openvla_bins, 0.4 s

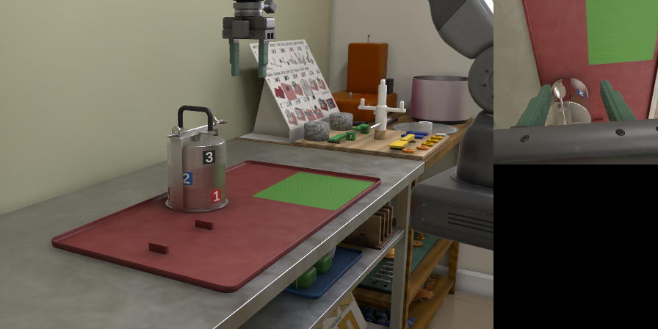R 4 -211 1367, 0 97 24, 86 12 -49, 60. Base. Camera 406, 0 -97 -24

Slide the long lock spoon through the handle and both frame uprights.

done
